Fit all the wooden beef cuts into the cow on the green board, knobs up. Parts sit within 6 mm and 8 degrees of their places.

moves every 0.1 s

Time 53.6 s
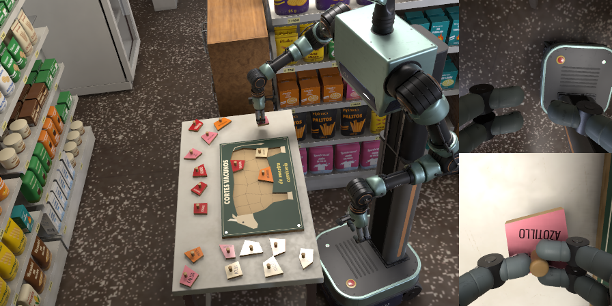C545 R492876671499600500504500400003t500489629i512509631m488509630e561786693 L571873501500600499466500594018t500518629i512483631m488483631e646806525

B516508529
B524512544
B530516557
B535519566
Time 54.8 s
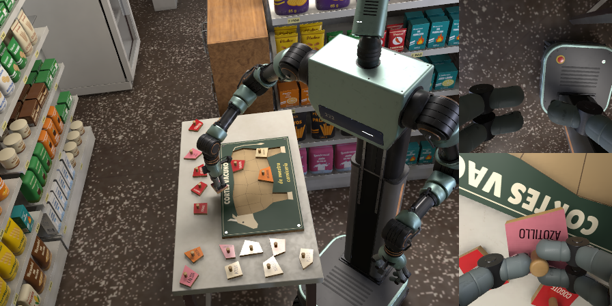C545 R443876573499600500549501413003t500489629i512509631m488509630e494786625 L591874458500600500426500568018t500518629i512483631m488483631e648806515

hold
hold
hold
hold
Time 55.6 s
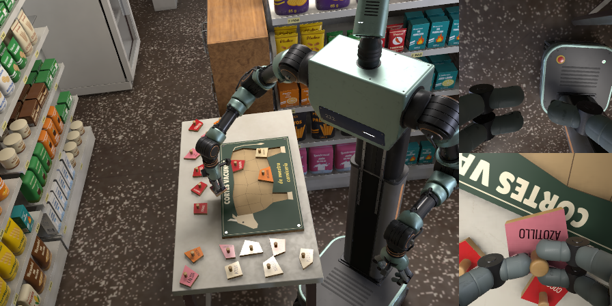C545 R442876571499600500550500413003t500489629i512509631m488509630e493786623 L592874458500600500426500567018t500518629i512483631m488483631e647806515

hold
hold
R504499499500501500500
R509499496500502500500
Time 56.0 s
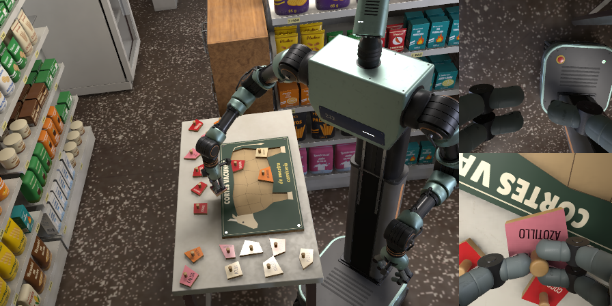C545 R442876571499600500550500413003t500489629i512509631m488509630e494786623 L592873458500600500426500567018t500518629i512483631m488483631e647806514

R521499492499505499500
R534499487499509499500
R543499484499511498500
R548499482498513498500
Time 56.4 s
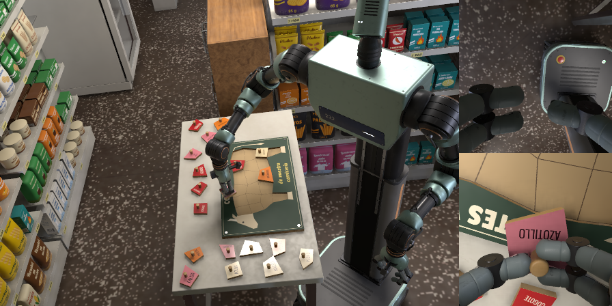C545 R454876566501600499540499408003t500489629i512509631m488509630e499788624 L592873458500600500426500567018t500518629i512483631m488483631e647806514

R551499481498514498500
R549499481499513497500
R544500483499511497500
R536502486499509498500
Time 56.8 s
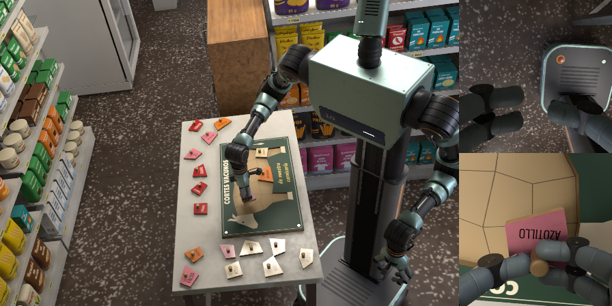C545 R474877557504600496522495403003t500489629i512509631m488509630e513795623 L592873458500600500426500567018t500518629i512483631m488483631e647806514

R522508492499506499500i500498499m500499500
R511514496500503499500
R503516499
R501514499
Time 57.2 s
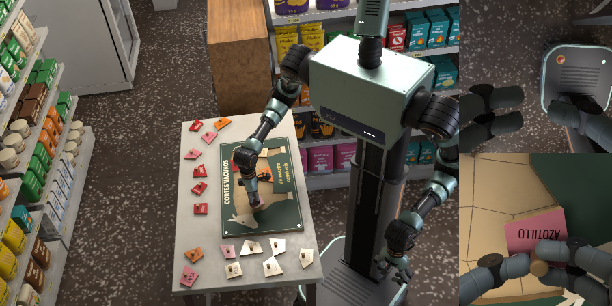C545 R480881555505600496516495401003t500489629i512508630m488509631e521800619 L592873458500600500426500567018t500518629i512483631m488483631e647806514

R500508500
hold
hold
R501499500
hold
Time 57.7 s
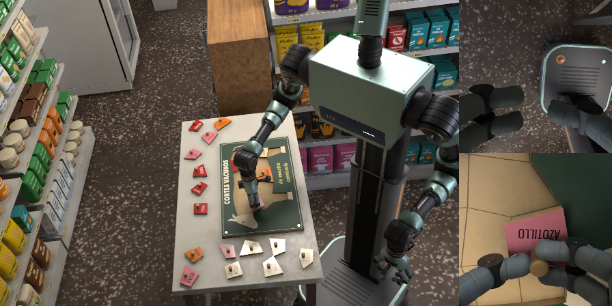C545 R480884555505600496516495401003t500489629i512508630m488509631e522801618 L592873458500600500426500567018t500518629i512483631m488483631e647806514

R500500500499501502500
R500501499498502503500
R500503499
R500504500
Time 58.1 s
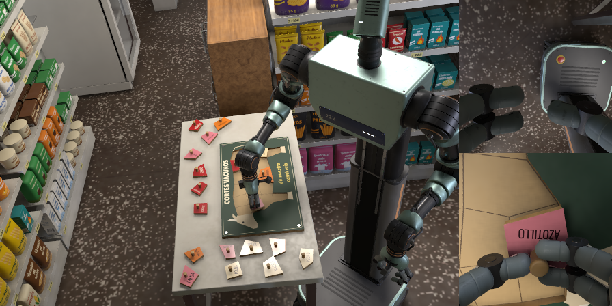C545 R480884554502600494515494401003t500489629i512508630m488509631e524801618 L592873458500600500426500567018t500518629i512483631m488483631e647806514

R500505499
R501505498
R501504498
R500504499
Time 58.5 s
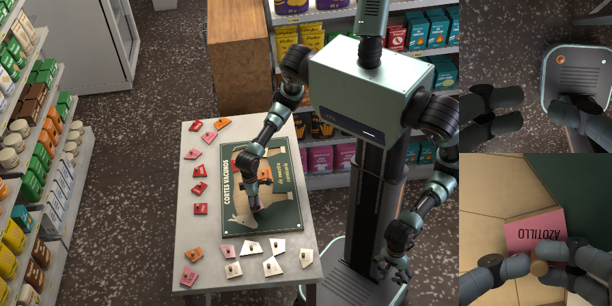C545 R480887554502600494515494401003t500489629i512508630m488509631e525802617 L592873458500600500426500567018t500518629i512483631m488483631e647806514

R500503500
R501502500t500502499i500499499
Rt500501500i500501500m500500499
Rt500498500i500504500m500504500
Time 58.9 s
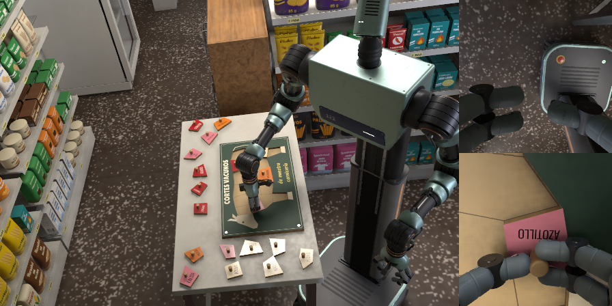C545 R480888554502600494515494401003t500489629i512508630m488509631e525802616 L592873458500600500426500567018t500518629i512483631m488483631e647806514

Rt500496500i500506500m500506500
Rt500495500i500506500m500506500
hold
Rt500499500i500502500m500501500
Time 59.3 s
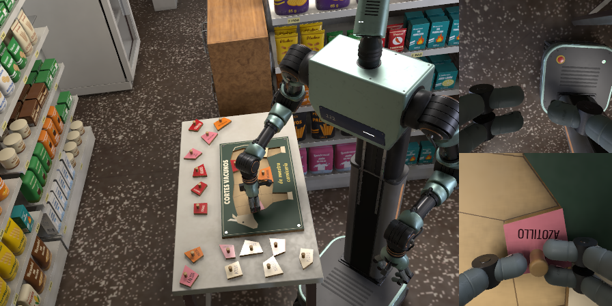C545 R480888554502600494515494401013t500484629i512514630m488515630e525802616 L592873458500600500426500567018t500518629i512483631m488483631e647806514

hold
hold
hold
R500492500t500498500i500502500m500502500
R500483500
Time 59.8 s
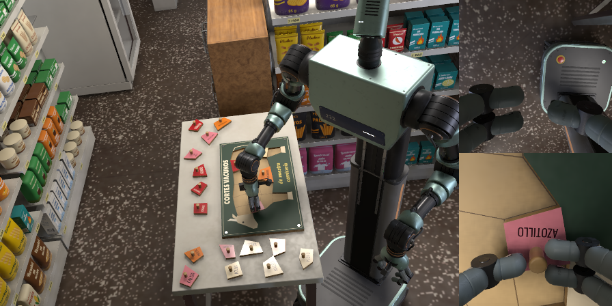C545 R480886554502600494515494401015t500484629i512516630m488515630e525802616 L592873458500600500426500567018t500518629i512483631m488483631e647806514

R500477499m500502500
R499478495
R495485483500498501500
R491493470501497501500
